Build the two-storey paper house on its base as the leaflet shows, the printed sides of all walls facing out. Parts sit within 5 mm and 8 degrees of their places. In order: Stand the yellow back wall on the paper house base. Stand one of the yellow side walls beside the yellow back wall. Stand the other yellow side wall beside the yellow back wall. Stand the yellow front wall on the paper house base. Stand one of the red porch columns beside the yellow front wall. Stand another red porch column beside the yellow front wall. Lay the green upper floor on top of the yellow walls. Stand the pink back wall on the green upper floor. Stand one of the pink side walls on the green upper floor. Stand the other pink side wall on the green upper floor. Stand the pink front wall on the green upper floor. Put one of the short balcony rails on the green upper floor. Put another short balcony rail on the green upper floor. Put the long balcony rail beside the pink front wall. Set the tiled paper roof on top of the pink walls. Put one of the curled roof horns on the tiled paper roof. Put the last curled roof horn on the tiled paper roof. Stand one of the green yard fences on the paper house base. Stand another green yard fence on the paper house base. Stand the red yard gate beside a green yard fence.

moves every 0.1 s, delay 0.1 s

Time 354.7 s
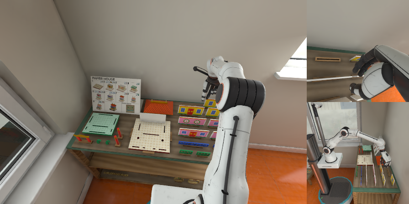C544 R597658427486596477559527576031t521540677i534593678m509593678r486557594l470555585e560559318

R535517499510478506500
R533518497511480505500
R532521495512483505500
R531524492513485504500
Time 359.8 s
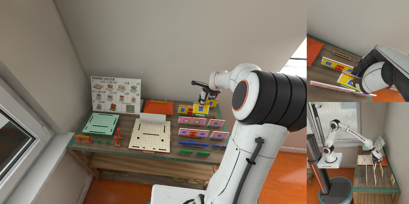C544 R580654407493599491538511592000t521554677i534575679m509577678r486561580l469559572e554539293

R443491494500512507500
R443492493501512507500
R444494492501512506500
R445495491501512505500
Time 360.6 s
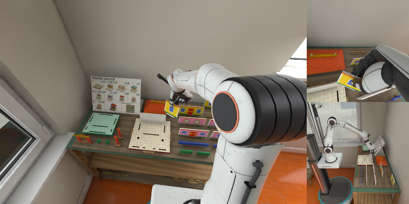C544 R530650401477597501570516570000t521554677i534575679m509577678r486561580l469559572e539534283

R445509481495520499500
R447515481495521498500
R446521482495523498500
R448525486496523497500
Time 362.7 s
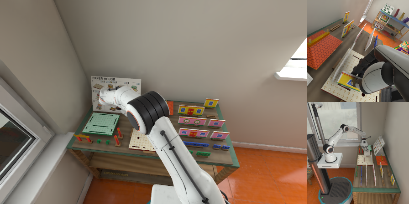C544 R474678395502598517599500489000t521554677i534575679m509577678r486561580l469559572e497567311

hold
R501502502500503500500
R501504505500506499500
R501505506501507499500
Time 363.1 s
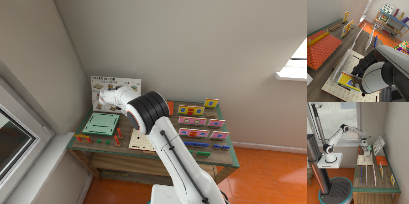C544 R474678395502598517599500487000t521554677i534575679m509577678r486561580l469559572e497568312

R500504505501506500500
hold
R501500500
R501499499
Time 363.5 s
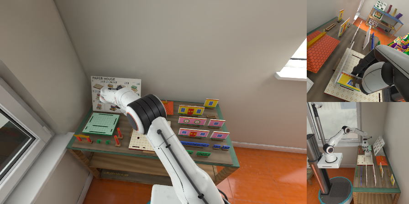C544 R475680397505598517598499479000t521554677i534575679m509577678r486561580l469559572e495573315

hold
hold
R501501499
R501504499500499499500
R501505499
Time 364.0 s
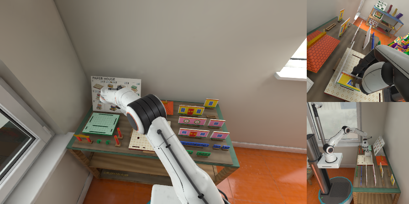C544 R475681398505598517598499479000t521554677i534575679m509577678r486561580l469559572e495573315

R500504499
R500503499
R500504499
R501504499
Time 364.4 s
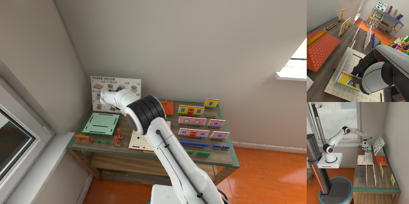C544 R475683398505598517598498480000t521554677i534575679m509577678r486561580l469559572e495575315

R501504499
R501502499
hold
hold
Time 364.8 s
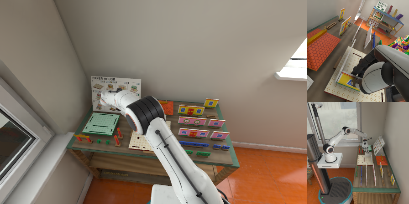C544 R475685398505598517598498480000t521554677i534575679m509577678r486561580l469559572e494576316

Rt503516495i497490496m500493496
R501498499t501506499i499496499m500497499
Rt500499500i500501500m500501500
Rt500499500i500501500
Rt500499500i500502500m500502500
Rt500498500i500502500m500502500
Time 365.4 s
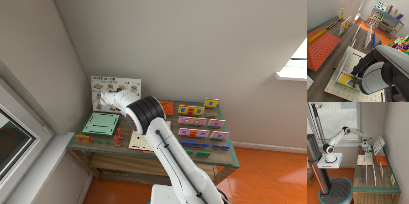C544 R475685398505598517598498480004t521552677i535577679m509579678r486561580l469559572e494575316

Rt500496500i500506500m500505500r500499501l500499501
Rt501495499i499508499m500505500r500497504l501498505
Rt501501499i499503499m500499500r500496506l500498504
R501496499t500499499i500503499m500502500r500498508l501498508
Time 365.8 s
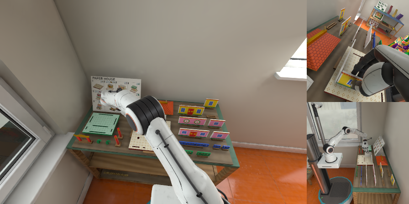C544 R475685398505598517598498480014t521548677i534583678m509584678r486559583l469557576e494575316

R501493499t500494500i500507500m500507500
R501485499t500490500i500510500m500510500r500500503l501499505
R501478499t500493500m500507500r500500503
R511475504499496501500i500503500r500500503l501500502
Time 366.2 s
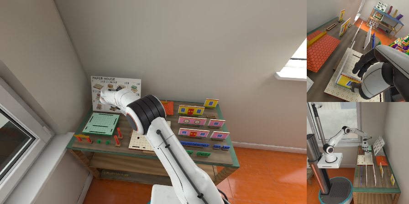C544 R475680398505598517598498480028t521542676i534591678m509591678r486557590l470555583e495574315

R527480511497489502500r500500503
R542486517495483503500r500500502l500500501
R550490521494480503500
R552491522494479502500
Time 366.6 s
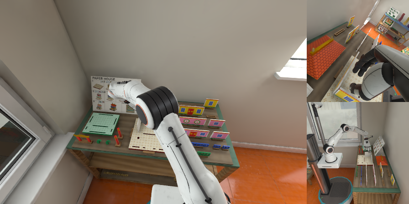C544 R487673403499599512600501499031t521540676i534593678m509593678r486557593l470555584e503564313

R553492522494478501500
R553494522495479501500
R554495522496479501500
R555495522496479501500
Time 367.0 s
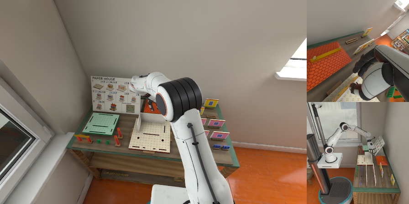C544 R510671413494600501595506531031t521540676i534593678m509593678r486557593l469555584e517556312

R554495521497479501500
R553496520498480501500
R555496519499480501500
R554497519500481501500
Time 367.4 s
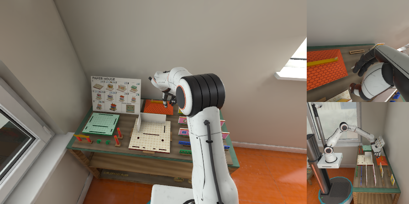C544 R533669422493599493580510560031t521540676i534593678m509593678r486557593l469555584e530553313

R553497518500482500500
R554498518501483500500
R553497517502485501500
R554498517502486500500
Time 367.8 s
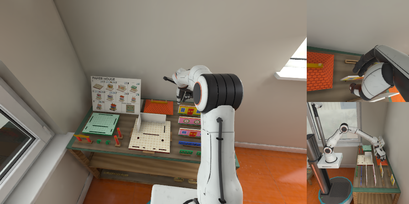C544 R556669430494599489560512579031t521540676i534593678m509593678r486557593l469555584e541553315

R553498517503487499500
R552499517503488499500
R553499517504489498500
R554500517504490498500
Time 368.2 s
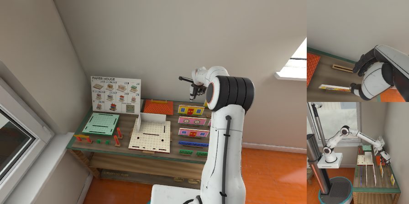C544 R580668437497600490543510590031t521540676i534593678m509593678r486557593l469555584e553557318

R553501516504490498500
R552504515505490497500
R553506515505490497500
R551509513504490498500
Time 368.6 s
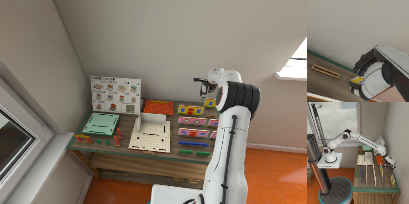C544 R603670445503600495528504596031t521540676i534593678m509593678r486557593l469555584e564566322

R549512512503490498500
R541513510503491498500
R529511507502493498500
R516506503502496499500
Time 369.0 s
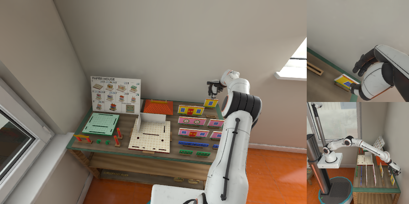C544 R623675449506600498514501599031t521540676i534593678m509593678r486557593l469555584e575580327

hold
R500499500501500499500
hold
hold
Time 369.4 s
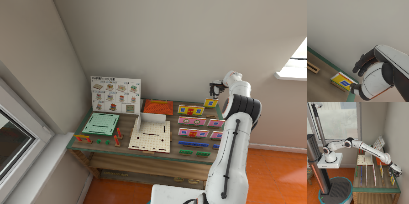C544 R625676450507600499511500599031t521540676i534593678m509593678r486557593l469555584e578584327

hold
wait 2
R498499499
hold
hold
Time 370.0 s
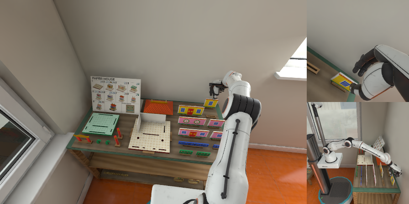C544 R625676450507600499512500599031t521540676i534593678m509593678r486557593l469555584e578584327

hold
R501505498t500503500i500497500m500497500
R501511497t500504500i500495500m500495500
R501517498t500504500i500495500m500495500
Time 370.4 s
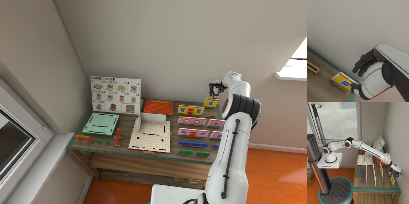C544 R625678450507600499512500599028t521542676i534591678m509591678r486557593l469555584e578584328

R500518499t500503500i500495500m500495500
R499516499t500503500i500495500m500495500
R499510499t500503500i500495500m500495500
R500503499501500500500t500504500i500494500m500495500
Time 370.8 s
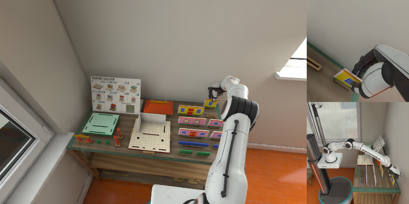C544 R625685450507600499512500599017t521546676i534584678m509584678r486557593l469555584e579587329

Rt500504500i500494500m500495500
Rt500504500i500494500m500495500
R499499499t500504500i500494500m500495500
Rt500504500i500495500m500495500
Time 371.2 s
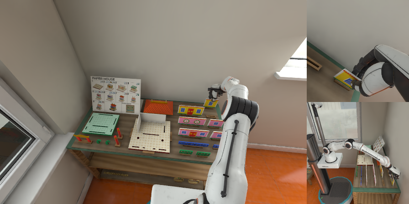C544 R626686450507600500512500599005t522551676i534577679m509578678r486557593l469555584e579588329

Rt500501500i500498499m500499500
Rt501507498i499496498m500498498r500500499l501500499
Rt501515495i498493497m499495496r500500496l501501496
Rt502518494i497491497m499492496
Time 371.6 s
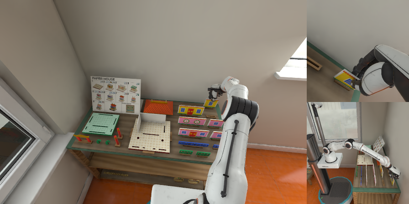C544 R626686450507600500512500599002t522552676i534575678m509576678r486557593l470555584e579588329

Ri497491496r500500496l501501496
Rt502517494i498490496m499492496r500500496l501501497
Rr500501496l501501497
R500498499r500501496l500501497
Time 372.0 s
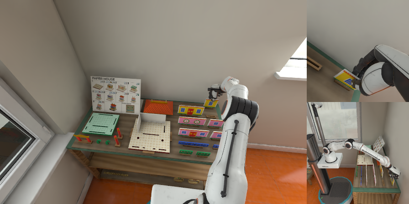C544 R625686450507600500512500599001t521553676i534575678m508575677r486557587l470557578e579588329

R500491499r500501496l500501497
R498482499500499500500
R492470496500497501500m500492497r499501496l500501497
R484462493500494501500
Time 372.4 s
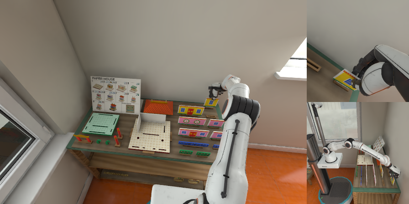C544 R625681450507600500510500599001t521553676i534575678m508575677r486558583l470558575e578586328

R471459490500490501500
R459462486500485502500r500502499l500501499
R452466484500483502500
R450470483499481502500
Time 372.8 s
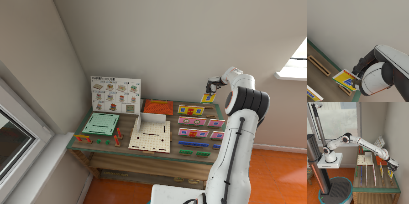C544 R611664445506600502493498600001t521553676i534575678m509576678r486560580l469560573e574572322

R447474483499480502500
R446477483500480502500
R446480483500480501500
R445483482500479500500
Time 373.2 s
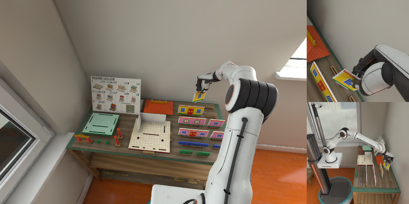C544 R588653439505600505464497593001t521553676i534574678m509576678r486560580l469560572e567559316

R445488479500478500500
R446493474500478500500
R452500467500479502500
R457505461499480503500
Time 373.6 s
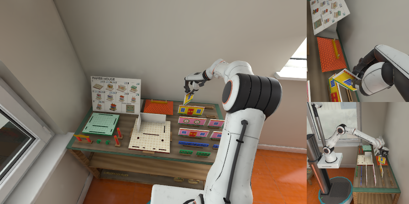C544 R564649429505600508436497577001t521553676i534575678m509576678r486560580l469560572e559551310

R465511456498481504500
R468516452496482505500
R470521452496482504500
R469524453496482503500
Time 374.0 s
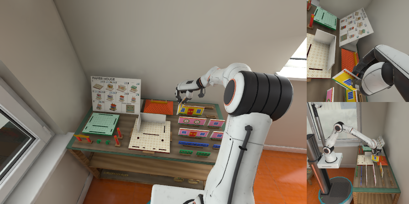C544 R549655410499600507417495556001t521553676i534575678m509576678r486560580l469560572e556545303

R467528456496481502500
R465531462497481500500
R463533471499481498500
R463532480501481497500
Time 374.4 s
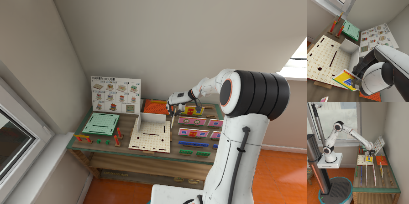C544 R534668393498600504405497531001t521553676i534575678m509576678r486560580l469560572e552544302

R470525489501486498500
R480516494501491499500
R490507497501495499500
R497501499501499500500
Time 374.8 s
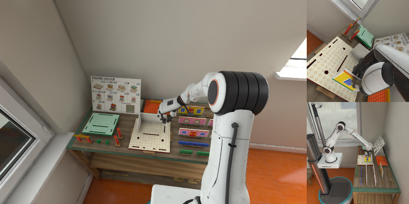C544 R522678389501600506401500512001t521553676i534575678m509576678r486560580l469560572e548547307

hold
R501499499
hold
hold
R502499498
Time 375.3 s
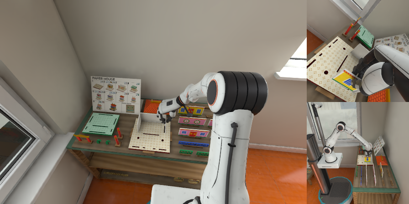C544 R522678389501600507401500512001t521553676i534575678m509576678r486560580l469560572e547547307

hold
hold
hold
R501500500
R500502502501500501500
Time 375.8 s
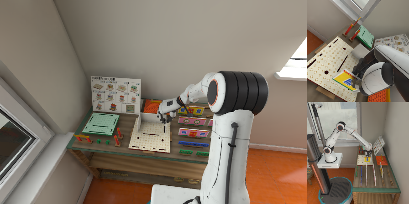C544 R522678389501600507401500512001t521553676i534575678m509576678r486560580l469560572e547547307

R500503503501501502500
R500503503501501502500
R500502503501501502500
R500502503501501502500
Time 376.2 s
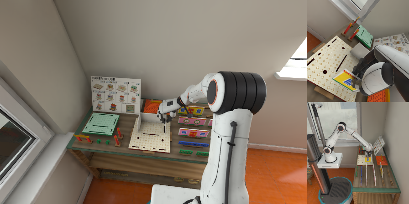C544 R522679391499600508401498513001t521553676i534575678m509576678r486560580l469560572e548548308

R500503503502502502500
R500503502
R500504500
R500504499
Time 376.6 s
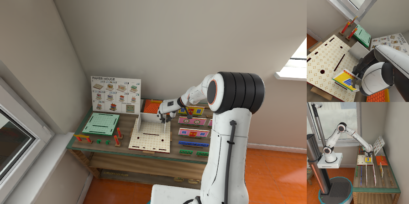C544 R522681392497599510401495515001t521553676i534575678m509576678r486560580l469560572e549549310

R500505499
R501505499
R501505499
R500504499
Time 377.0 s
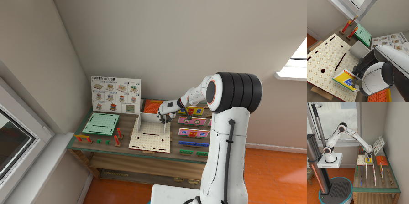C544 R522683392497599510401495515001t521553676i534575678m509576678r486560580l469560572e549550311

R500503499t503517494m499491495r499501499
R500502499
hold
hold
R501500499t502511497i498494498m500494497
